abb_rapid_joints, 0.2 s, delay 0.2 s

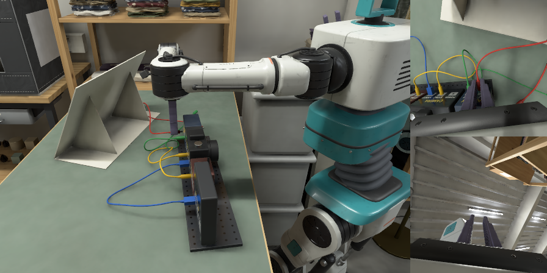R joints -17 8 -8 137 -18 49 -39, 285 -131 406, 16 36 92, 62 69 -38, 26. L joints 87 62 -91 92 -90 98 95, 432 399 60, -19 8 -98, 89 -41 -21, 11. Torso joints 375. Base. Camera -362 783 549, 73 -47 -51, -54 -84 1
T_ROB_R: MoveAbsJ [-17.0,8.3,-7.8,137.4,-18.1,49.2,-39.1], vmax, fine, tool0;
T_ROB_R: g_MoveTo 25.9;
T_ROB_L: MoveAbsJ [87.5,62.4,-91.4,91.8,-90.1,98.5,94.8], vmax, fine, tool0;
T_ROB_L: g_MoveTo 10.7;
Set_torso [375.3];
Set_base [0.0,0.0,0.0];

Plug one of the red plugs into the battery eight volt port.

T_ROB_L: MoveAbsJ [87.0,61.0,-91.4,90.7,-90.3,97.9,95.3], vmax, fine, tool0;
T_ROB_L: g_MoveTo 0.3;
